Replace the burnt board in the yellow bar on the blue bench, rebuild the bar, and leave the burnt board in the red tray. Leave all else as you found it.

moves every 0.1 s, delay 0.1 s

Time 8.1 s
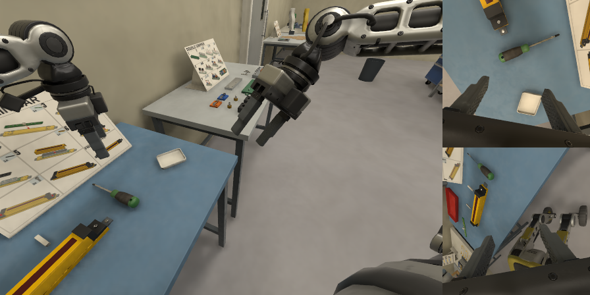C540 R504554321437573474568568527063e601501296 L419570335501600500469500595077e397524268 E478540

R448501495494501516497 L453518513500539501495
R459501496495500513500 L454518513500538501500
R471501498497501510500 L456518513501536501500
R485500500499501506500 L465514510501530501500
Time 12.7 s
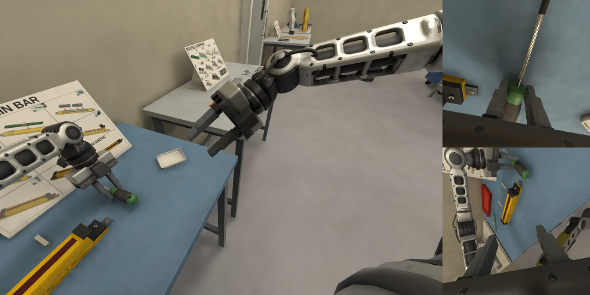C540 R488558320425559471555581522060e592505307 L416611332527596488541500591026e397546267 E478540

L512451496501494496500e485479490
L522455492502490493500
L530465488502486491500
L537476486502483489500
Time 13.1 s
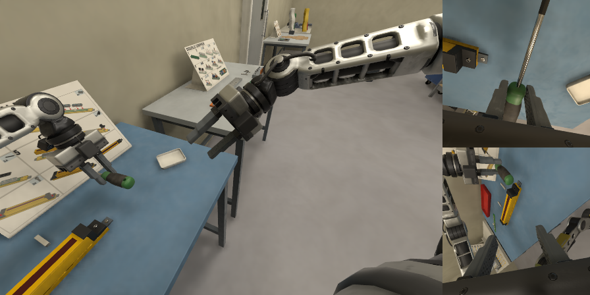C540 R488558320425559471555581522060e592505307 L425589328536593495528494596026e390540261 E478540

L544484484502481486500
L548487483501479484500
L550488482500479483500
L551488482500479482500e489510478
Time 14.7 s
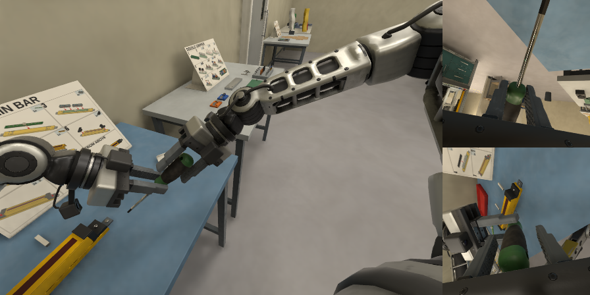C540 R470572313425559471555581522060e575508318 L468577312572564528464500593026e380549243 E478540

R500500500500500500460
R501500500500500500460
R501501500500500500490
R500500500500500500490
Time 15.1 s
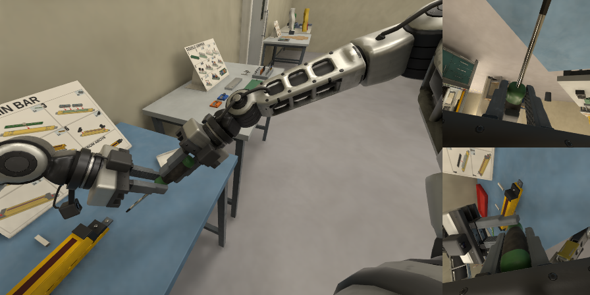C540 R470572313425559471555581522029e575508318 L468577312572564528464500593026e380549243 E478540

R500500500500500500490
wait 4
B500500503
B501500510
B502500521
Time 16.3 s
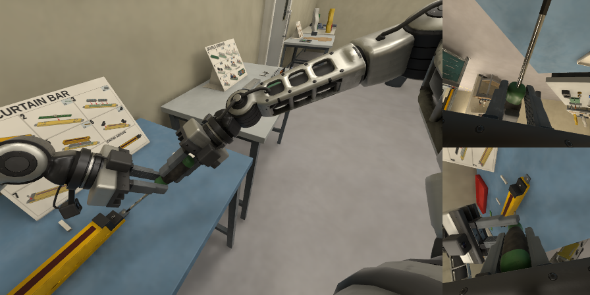C540 R470572312425559471555581522029e578508316 L467577311572564528464500593026e380549245 E478540

R499501500 B507501567
L499500500 B508501572
B508501575
R500500500 B508500577
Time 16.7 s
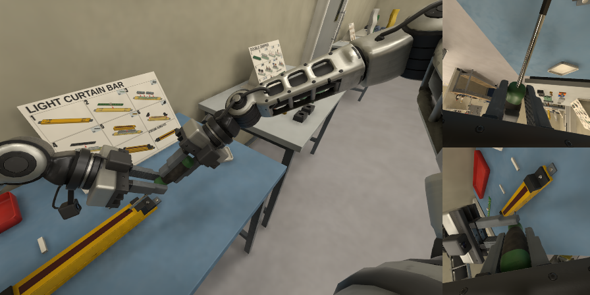C540 R470573312425559471555581522029e575509318 L467577311572564528464500593026e380549243 E478540

B508500578
L500499499500499500500 B508501577
B507501574
B507500569
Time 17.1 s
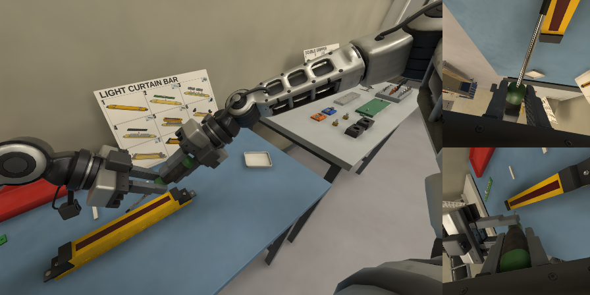C540 R470572312425559470555581522029e575509318 L467577311571564528463500593026e380549242 E478540

L500499500 B506500562
B505500555
L500499500500500500500 B505501546
R501500500 B504500537
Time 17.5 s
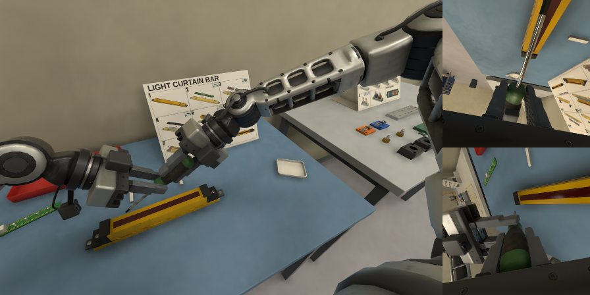C540 R470572312425559470555581522029e577509317 L467577311571564528463500593026e380549244 E478540

B503500526
L501500500 B501500515
L501500500
hold
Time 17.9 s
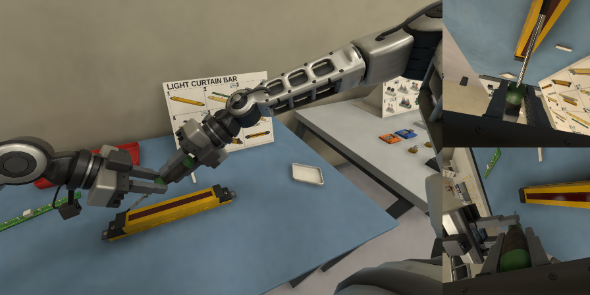C540 R470572312425559470555581522029e576509318 L468577311572564528463500593026e380549243 E478540

R501500501
hold
hold
R500500500500500500500 L500500500 E501500
E514506
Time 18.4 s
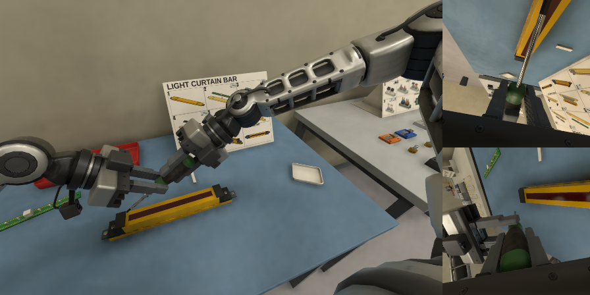C540 R470572313425559470555581522029e576509318 L468577312571564528463500593026e380549243 E478540

E540517
E566528
E576532
E562526
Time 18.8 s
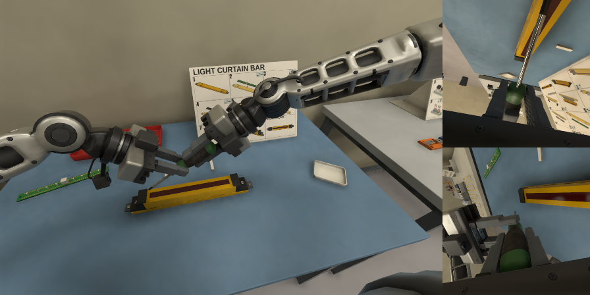C547 R493570318420559491558581507029e596507296 L490575318576564509489500599026e388547274 E493547

hold
hold
hold
hold
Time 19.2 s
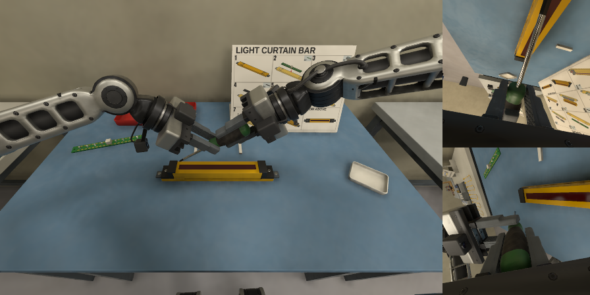C549 R500570319419559498559581502029e601506288 L498574319577564502497500600026e392546284 E498549

hold
hold
hold
L500500500500500500534
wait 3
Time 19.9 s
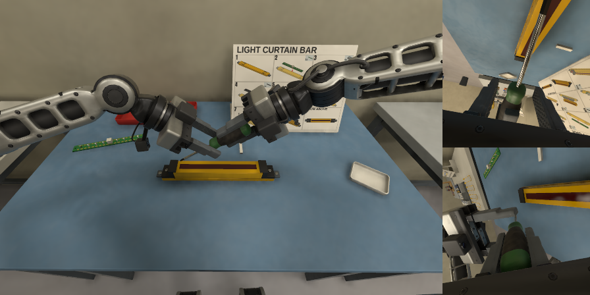C549 R500570319419559498559581502029e601506288 L498574319577564502498500600060e392546284 E498549

hold
hold
L494495499
L484486499
L473481500500500501500
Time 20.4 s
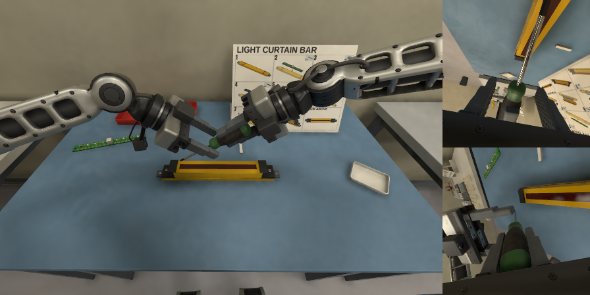C549 R500570319419559498559581502029e601506288 L493570319577564502497500600060e389545283 E498549

L465480503500500502500
L459484507500500505500
L456492513500501508500
R498500500496503499500 L453501518500501511500
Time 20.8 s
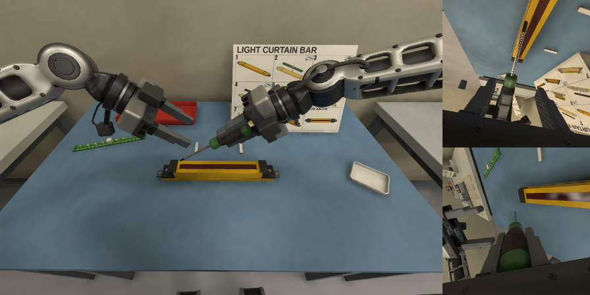C549 R500570319419559498559581502029e601506288 L477565322572569502498499600060e383540276 E498549

R494500500488509496500 L451508523500501514500e496488497
R491499500482515494500 L454510523499500514500
R490499500480517494500e481481505 L462509519499500512500
R490500499480517494500e480483504 L469508516500500510500
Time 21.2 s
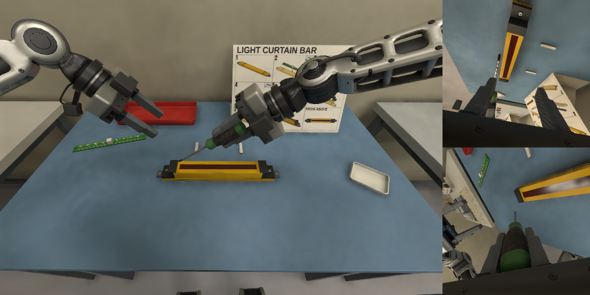C549 R496570319424565498561572467029e594499290 L457569332557582501499499600060e382536275 E498549

R490499500480518494500e483488504 L471508515500500510500
R490499500480519493500e490500506 L471507514500500509500
R490499500480519493500e498509507 L472506514500501509500
R491500499481519494500e499514508 L473507514500501509500
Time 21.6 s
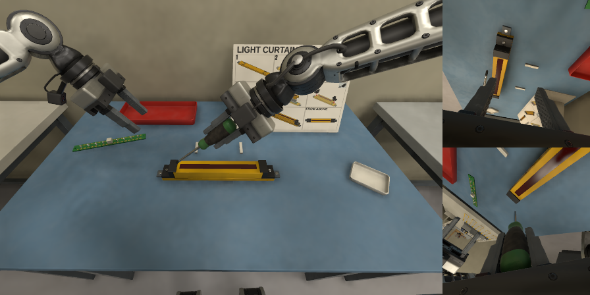C549 R492569319429571498555553436029e589497293 L446571338546589501500499600060e383535277 E498549

R490500499481520494500e500518509 L472507515500500509503
R491499500480522494500e499521510 L469507515500500509500
R494499500486517496500e501515506 L468507516500500510500
R498499500494508498500e501506502 L471506515500500509500
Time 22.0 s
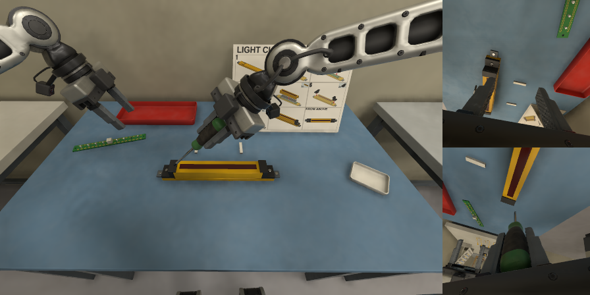C549 R489569318435576499536529411029e589504296 L431575346532595501500499600063e385533279 E498549

L483503508500500506500
L495501502
hold
hold
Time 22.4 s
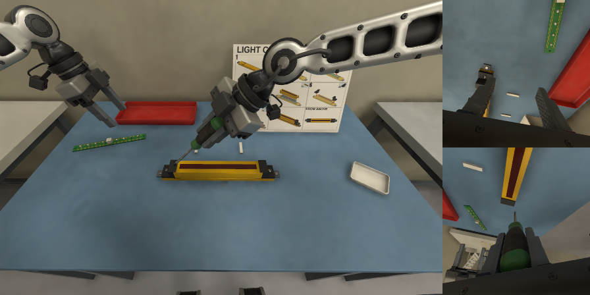C549 R489569318435576498536529411029e589505296 L428575347529596501500499600063e385533281 E498549

L500500500
hold
R509497500500502499500 L493502504500500502500
R522493500501505498500 L483504509500501505500
R536490499501508496500 L473506514500501508500
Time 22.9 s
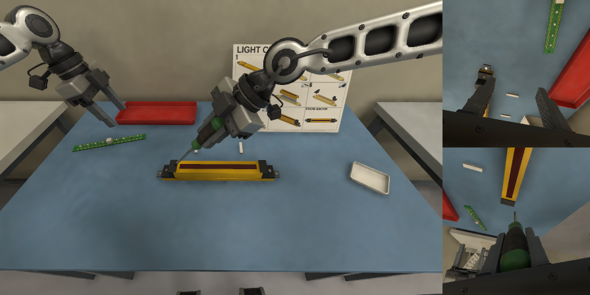C549 R493568318436577501533529410029e592502293 L425576349526597500501499600063e386533281 E498549

R547487499501510494500 L463507518500500511500
R553485499501512494500e537492463 L458508521500500513500
R554485499501512494500e538499460 L458509521500501513500
R554485499501512494500 L464507518500501511500
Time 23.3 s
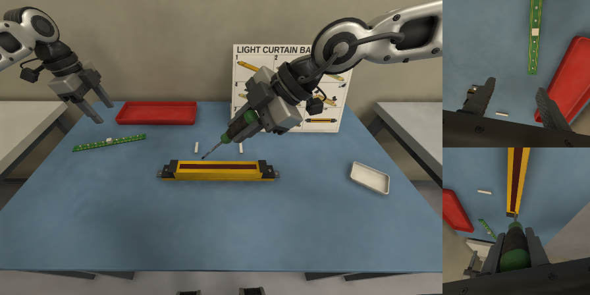C549 R515562318444582513519528406029e607499277 L408580358509600500502500600063e391531287 E498549

R554485499502512494500 L473505513500500509500
R555485499502512495500 L484503508500500506500
R555485498502512495500 L494501504
R554485499502512495500
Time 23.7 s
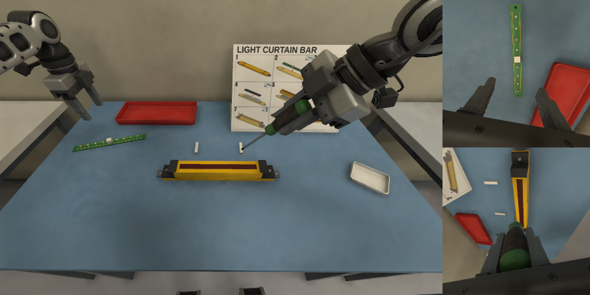C549 R536556317452585523506530405029e620505258 L400581362500600500502500600063e395531290 E498549

R554485499502512495500
R547487499502511496500
R536490499502509497500
R521494500501505498500
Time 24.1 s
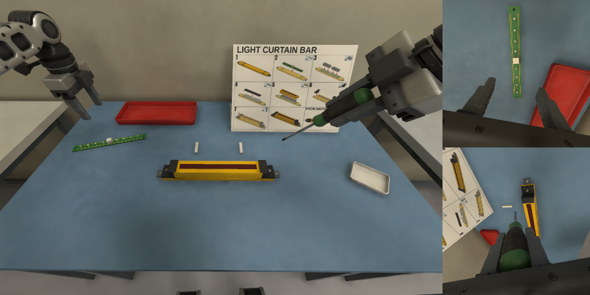C549 R556550316462586534492533406029e626518245 L400581362500600500502500600063e395531290 E498549

R509498501
hold
hold
hold
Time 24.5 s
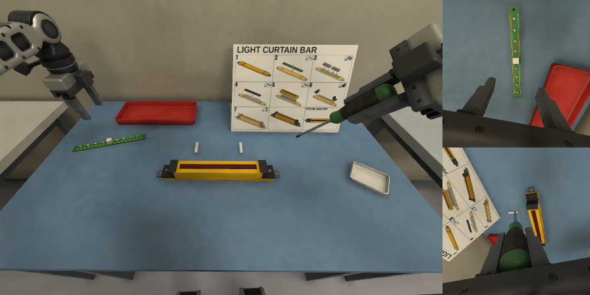C549 R560549316464586535490534406029e627519245 L400581362500600500502500600063e395531290 E498549

R500499500
R500499500500501500500
R501499499
R503499499500501501500
R503499500500501502500
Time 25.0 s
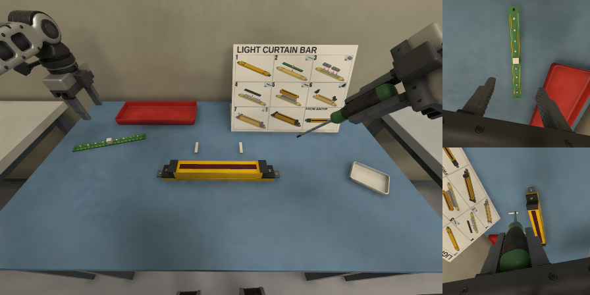C549 R561549316464586535488533406029e627520244 L400581362500600500502500600063e395531290 E498549

R503498500500502503500
R503498499500502503500
R503498499500502504500
R502498499500501504500
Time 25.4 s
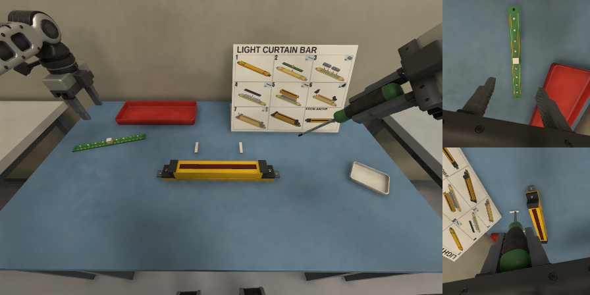C549 R562548315460584536484532407029e627524242 L400581362500600500502500600063e395531290 E498549

R500498499499501505500
R499498499499500505500
R497498499500500505500
R495498500500499506500e500505498
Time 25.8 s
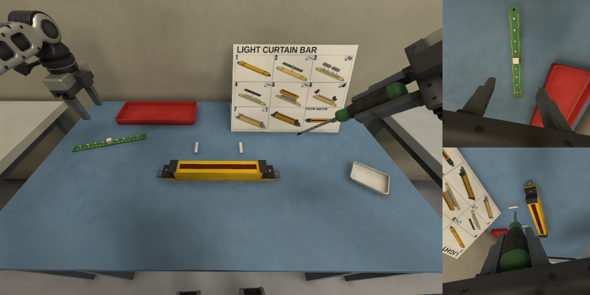C549 R562547315455582536481531407029e628527241 L400581362500600500502500600063e395531290 E498549

R493498500499498506500e501502499
R492498500499498505500e500499500
R490497500500497505500e500497501
R489497499500497504500e499495502
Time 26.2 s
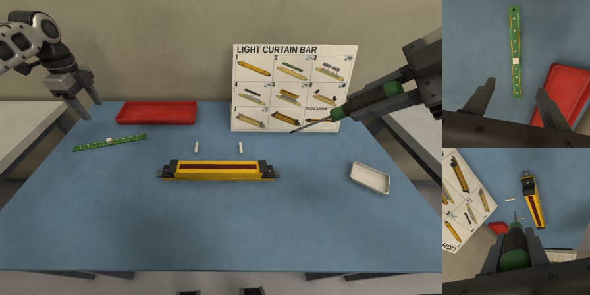C549 R558546315446577533483529406029e628527241 L400581362500600500502500600063e395531290 E498549

R489497499500496504500
R490497499500496503500
R490497500500497503500
R491497499500497502500
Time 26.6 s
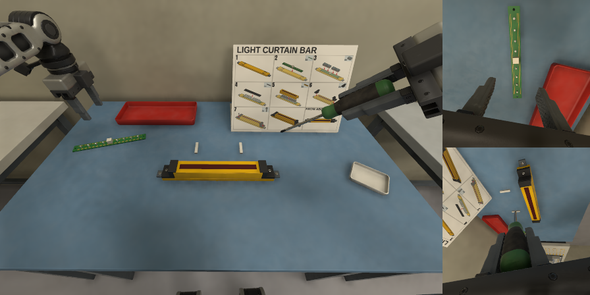C549 R553545315441575530486528405029e627524243 L400581362500600500502500600063e395531290 E498549

R493497499500497501500
R494498500500498501500e498483499
R496499500500498501500e494458490
R498498500
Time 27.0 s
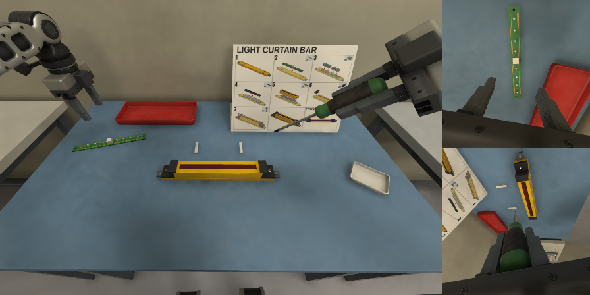C549 R550544315439574528490527404029e626516242 L400581362500600500502500600063e395530290 E498549

hold
hold
L500500500
hold
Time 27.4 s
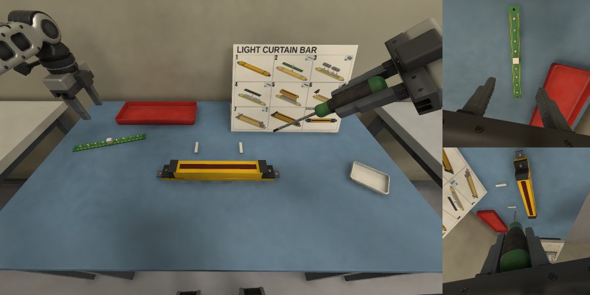C549 R551544315439574528489527404029e626511241 L400581362500600500502500600063e395530290 E498549

hold
hold
hold
R490500498502498509500
R480499495504497518500
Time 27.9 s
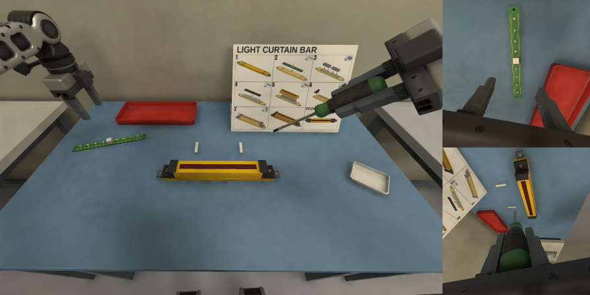C549 R548544314432568529488528405029e627515241 L400581362500600500502500600063e395530290 E498549

R475500494505496522500
R471500494503496523500e496573507
R463501494497499523500e494539506
R457503494489503521500e495519511
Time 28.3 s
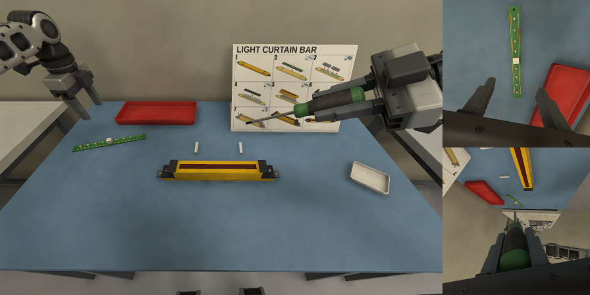C549 R533545312413541527482523405029e626543244 L400581362500600500502500600063e395531290 E498549

R464504497484506512500e493515520
R473505501481508503500e489517529
R477506502480509498500e485520534
R478507501480509497500e483517535
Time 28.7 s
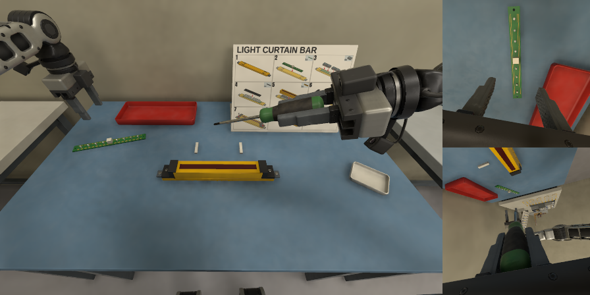C549 R522547312413543526471499404029e622551255 L400581362500600500502500600063e395531290 E498549

R476507502477511496500
R471509502473515494500
R467510503470518493500
R464511503467522492500
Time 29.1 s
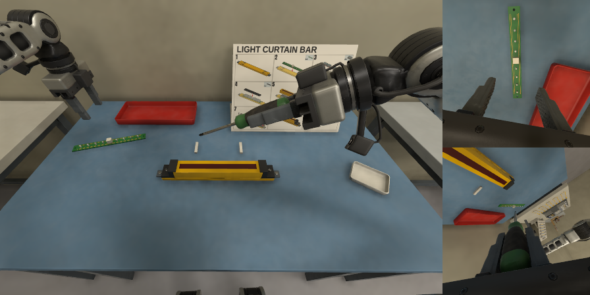C549 R510550313422559523451466419029e610554276 L400581362500600500502500600063e395530290 E498549

R462511503466526490500
R459511503466531489500e444484552
R456512503466535488500e437480546
R455513503468539487500
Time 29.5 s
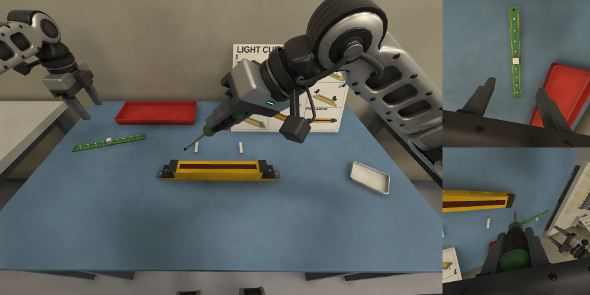C549 R489557315446582516416448482029e586548299 L400581362500600500502500600063e395530290 E498549

R455513503471542486500
R454512503474543485500
R454511503477545484500e426477510
R455510502481545484500e429470502
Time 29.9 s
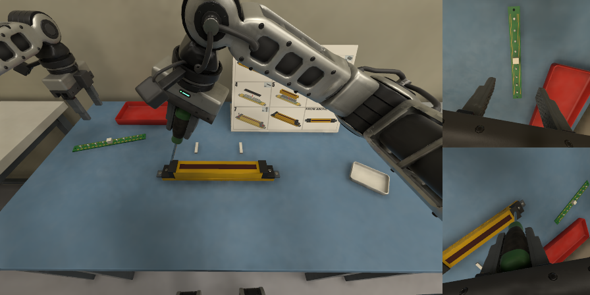C549 R470563317476597507420476555029e554539309 L400581362500600500502500600063e395531290 E498549

R458510502486544484500e435461495
R463508502490539485500e442461488 Le500500501
R472505502494530489500e454470485
R482503501497519493500e469484487
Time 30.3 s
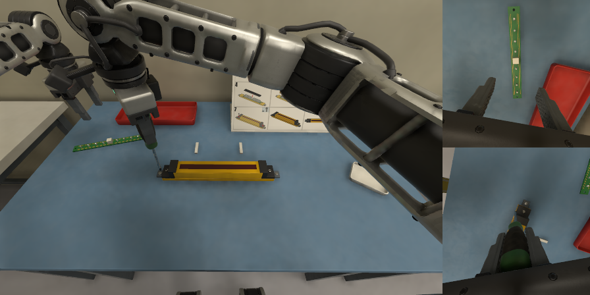C549 R457566318498600501453498588029e528523305 L400581362500600500502500600063e395531290 E498549

R492501500499509498500
hold
R500500500
R499500500500500500500
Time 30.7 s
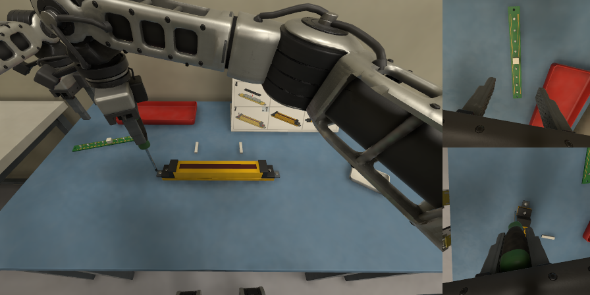C549 R454566318500600500460500592029e524522304 L400581362500600500502500600063e395530290 E498549

hold
hold
R503502508500507500500
R506505516500514500500
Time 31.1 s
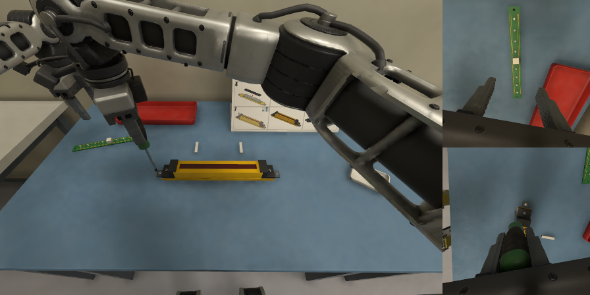C549 R455566319500600501464499593029e524522304 L400581362500600500502500600063e395531290 E498549

R507511519500516500500
R506516517500514500500
R503517510500509500500
R501515504
